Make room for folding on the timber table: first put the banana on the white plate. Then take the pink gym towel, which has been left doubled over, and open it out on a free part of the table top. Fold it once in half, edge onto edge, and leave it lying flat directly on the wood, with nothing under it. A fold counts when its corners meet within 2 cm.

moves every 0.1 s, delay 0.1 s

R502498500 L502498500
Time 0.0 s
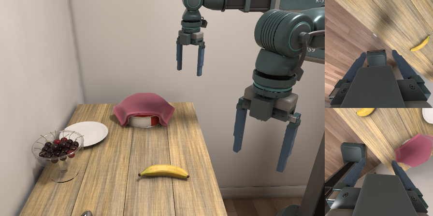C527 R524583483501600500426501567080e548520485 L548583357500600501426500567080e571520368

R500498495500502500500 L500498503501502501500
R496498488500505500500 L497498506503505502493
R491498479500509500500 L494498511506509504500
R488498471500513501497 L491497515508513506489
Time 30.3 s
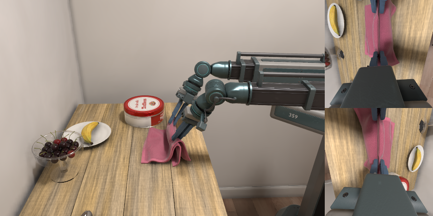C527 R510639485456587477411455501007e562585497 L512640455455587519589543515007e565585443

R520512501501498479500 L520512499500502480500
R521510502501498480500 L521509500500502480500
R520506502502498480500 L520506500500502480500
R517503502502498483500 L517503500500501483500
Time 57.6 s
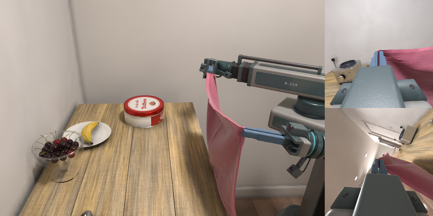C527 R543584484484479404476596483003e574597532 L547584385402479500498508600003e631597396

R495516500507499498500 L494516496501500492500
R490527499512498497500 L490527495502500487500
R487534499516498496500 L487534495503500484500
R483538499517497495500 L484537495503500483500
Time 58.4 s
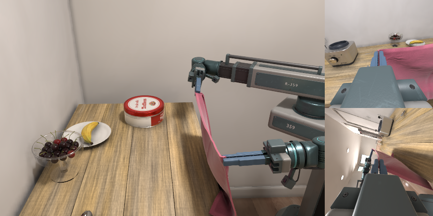C527 R531606484490514401486598516003e559597534 L536606382401514501501501600003e621597392

R467535499517495492500 L466535499503500483500
R465535499517496494500 L465534498502499483500
R463535499518497495500 L464534498502499482500
R462534498518499497500 L462534499502498482500
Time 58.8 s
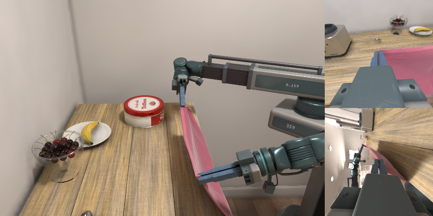C527 R517621483500538407495592538003e540597532 L522621382407538502501497600003e603597390

R461533498518499498500 L460533498500498482500
R459531498518500499500 L459531498499498482500
R457530499518500500500 L458530498499497482500
R457528499518500501500 L458528499498497482500
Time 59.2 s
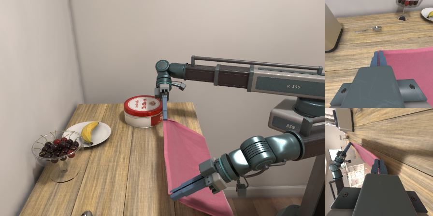C527 R500635482504560420497580560003e521597525 L504635381421561500497496600003e578597389

R457527499519500502500 L457526499498497482500
R457525499519501502500 L457524498499498482500
R457521499518501501500 L458521498500498482500
R465516500515500501500 L465516499500499486500
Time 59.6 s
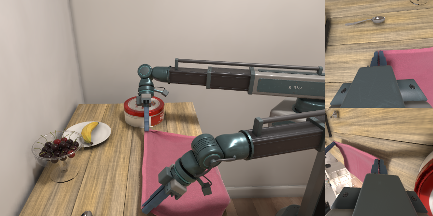C527 R481647481503579439496561579003e504597515 L486647380440580496493499600003e548597390

R475510500511500501500 L475510500500500490500
R488504500506500501500 L488503500500500495500
hold
hold
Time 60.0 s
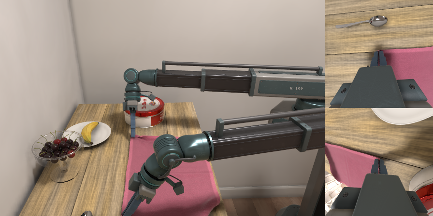C527 R469653481502588453495547588003e493597508 L474653379453588496492500600003e528597389

hold
hold
hold
R501498500501500500500
L501498499
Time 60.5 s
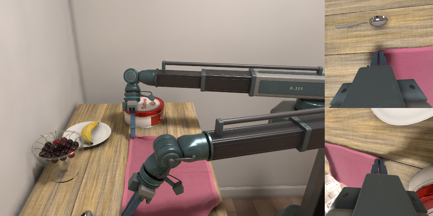C527 R469653481502588453495547588003e493597508 L474653379453588496492500600003e528597389

hold
hold
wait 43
R499498503501501503500 L500497502
R497499506502502508500 L497496505500499501500
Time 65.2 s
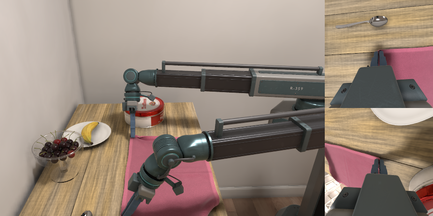C527 R469653481502588453495547588003e493597508 L474653379453588496493500600003e528597388

R495499509503503513500 L494495508499499503500
R493497511504504516500 L493494510499500504500
R492495512505505518500 L493493512499500504500
R492493512505505518500 L492494512499500504500
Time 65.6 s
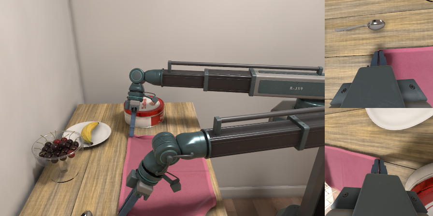C527 R466653484486589456492543590003e500597508 L471652382450587495492501600003e527597392

R492492511506504517500 L491493510499499504500
R491491509508504516500 L492493508499499504500
R491492506511505515500 L492493505499500504500
R492492503513505514500 L493492503499500504500
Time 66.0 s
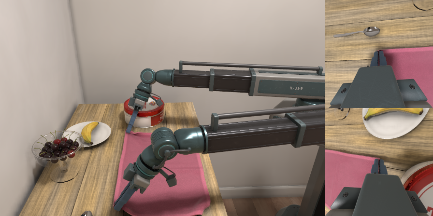C527 R462651488462585465488533594003e511597507 L467650386446584494492502600003e526597396

R492491501514505513500 L492492501499500505500
R493490501514505511500 L493492501499499504500
R495491501512505509500 L494493500499499504500
R497491501508504507500 L496494500
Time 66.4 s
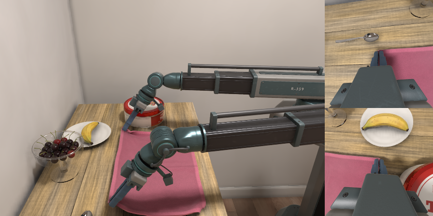C527 R458648489444581484491513599003e518597498 L464648387441580493491503600003e525597398

R499494500504502504500
L501497500500500501500
hold
R501498501
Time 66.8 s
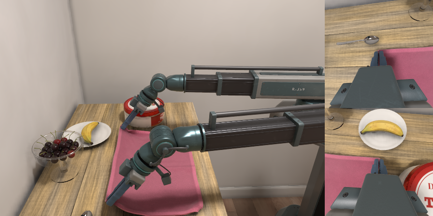C527 R457647489439579492493505600003e520597494 L462647387439579492491503600003e525597398

L501498500
hold
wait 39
R499497503504501501500 L499497503
R496496506507502502500 L497495506499500502500
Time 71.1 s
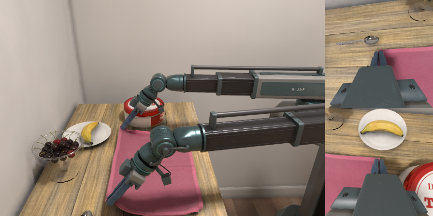C527 R457647489439579492493505600003e520597494 L462647387439579492491503600003e525597398

R493495510511504502500 L494494509499500503500
R492494512513505503500 L492493511500500503500
R493493511512504503500 L493494510500499503500
R495493509509503502500 L495494508
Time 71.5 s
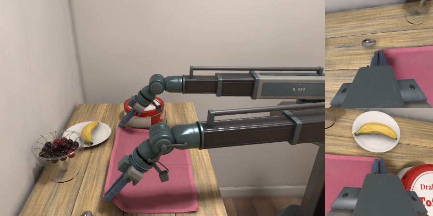C527 R454646493437577505498492600003e518597490 L459645391437577492492503600003e524597401

R498495505505502501500
L500496501499500501500
hold
hold
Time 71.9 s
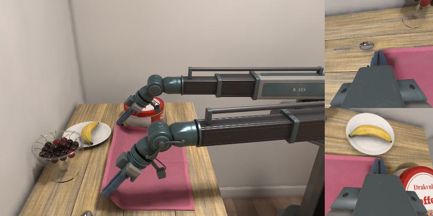C527 R452645495436576513501484599003e517597488 L458645393435576491491504600003e523597403

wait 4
L501499500
R501503501e500506500 L501504500e500506499
R501511501e500514500 L502511500e500514499
R501516500e499519500 L502517500e500519499
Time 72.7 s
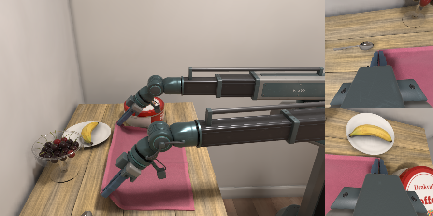C527 R453645495436576513501484599003e517598488 L458645393435576491491504600003e523598404

R501516500e500518499 L501516499e499518499
R502509500e500512500 L501510499e499512499
hold
L502497500
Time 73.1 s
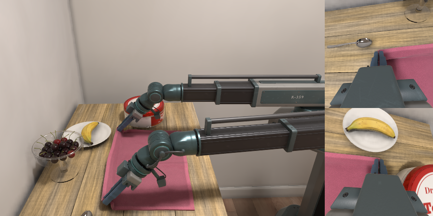C527 R452652495436575513501484599003e518605488 L458652393435575491491504600003e523605403

hold
hold
hold
R501497501500500500533 L501498500500500500533
hold
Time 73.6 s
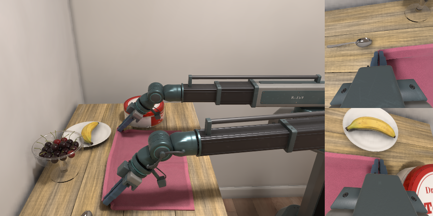C527 R453652495436575513501484599003e518605488 L458652393435575491491504600003e523605403

hold
R501497500
hold
hold
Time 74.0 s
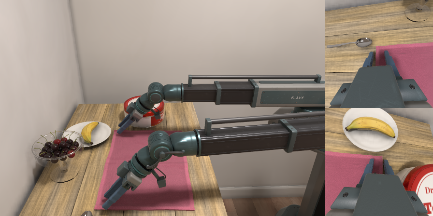C527 R452652495436575513501484599036e518605488 L458652393435576491491504600036e523605403

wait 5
L501497500
R501492500e499495500 L501492500e499495500
R501484500e499487500 L501484500e499487500
R502476500e500480499 L501476500e500480500
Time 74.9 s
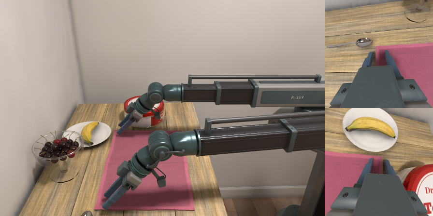C527 R452652495436575513501484599036e518604488 L458652393435575491491504600036e523604403

R502471500e502477499 L502471500e502477500
R501469500e502477499 L502469500e503477500
R501471500e501477499 L501471500e501477500
R501477500e497478500 L501477500e496478499
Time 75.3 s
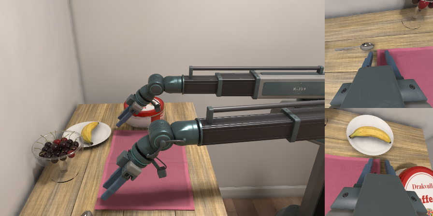C527 R453642495435575513501484599036e518595488 L458642393434575491491504600036e524595404

R501486500e497486500 L501486500e497486500
hold
hold
hold
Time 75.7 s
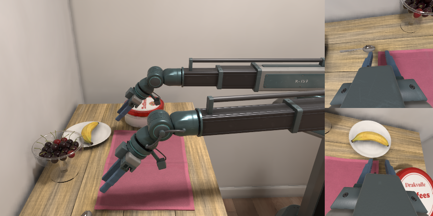C527 R452636495436576513501484599036e517588488 L458636393435576491491504600036e523588403

hold
R507499499502498498500 L507500501503497499500
R513502498504494496500 L513503501506494497500
R519505497507490493500 L519505500508491495500
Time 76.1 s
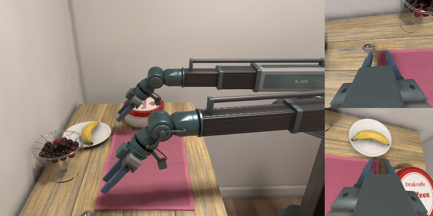C527 R454637495437577513498482598036e518589487 L459637393436577491488501599036e524589403

R524507497508488491500 L524507500510488494500
R526508496508486490500 L526508501511486493500
R527508496508486490503 L527508501511485493503
R526508496508485490500 L526507501510485493500
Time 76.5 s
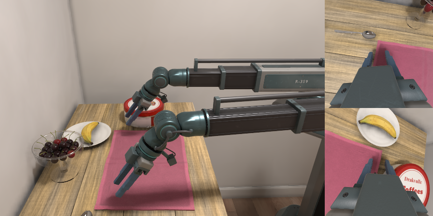C527 R463641493445583511477473593036e522589487 L469641394444583492470489595036e528589403

R526507496507485490500 L526507501510486493500
R527507497507485490500 L526507502510485493500
R527506497506485490500 L527506501509485493500
R527506497506484490500 L527505501508485493500
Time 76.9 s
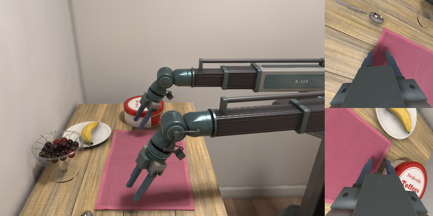C527 R474645492455589509453468582039e527589487 L479645394455589494449480583039e532589403

R527505498505484491500 L527505501508484493500
R527505499505484491500 L526505501508484493500
R527504500504484491500 L526505501507484493500
R526504502504484491500 L526504501507484492500
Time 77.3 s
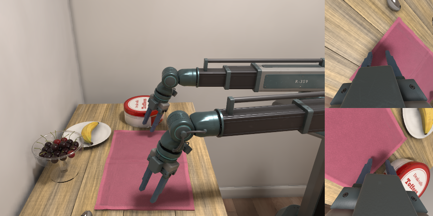C527 R485648491465594507431470566039e531589488 L490648395465594495429477567039e536589403

R527503503504484491503 L526504501506484492503
R527503504503483491500 L526503500506484493500
R528503504502483491500 L527502501505483493500
R528502505502483491500 L527502501505483492500
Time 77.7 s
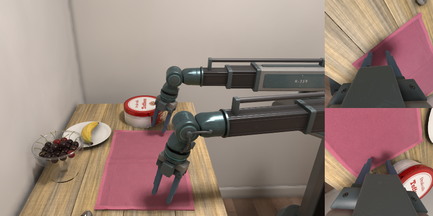C527 R496650493476597504414477546042e535589490 L501650395476597497413480546041e540589403

R528502506502483491500 L526502501504484492500
R527501506501483491500 L526501501504483492500
R527500505501483491500 L527500501503483492500
R527500505500483492500 L527500501502483492500
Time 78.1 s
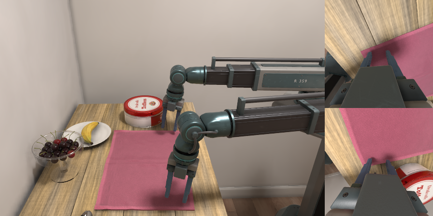C527 R507651495488599502403488522042e539589493 L511651396488599499403489521042e543589402

R527499505500483492500 L525499501502484493500
R522499505499486493500 L521499501502487494500
R516498503499490495500 L515499501501490495500
R509498502 L508498501
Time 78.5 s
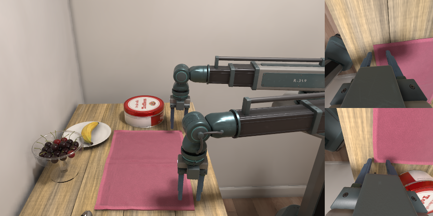C527 R517651497499600500400499500042e542589496 L521651397498600500400498500042e546589402

L504498500
R501498500500500500500 L502498500500500500500
R501498500
R501499500 L501499500
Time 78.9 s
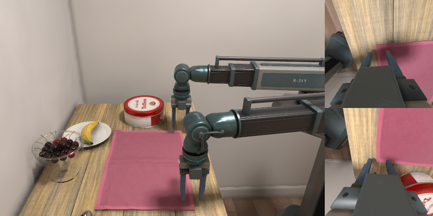C527 R518652497500600500400500497042e543589496 L522651397500600500400500497042e547589402

R501503500e500505500 L501503500e500505500
R501510500e500511500 L501510500e500511500
R501514500e500516500 L501514500e500516500
R501512500e500514500 L501512500e500514500
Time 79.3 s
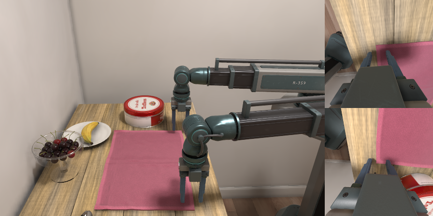C527 R518655497500600500400500497042e543591496 L522655397500600500400500497042e547591402

hold
hold
R501499500
hold
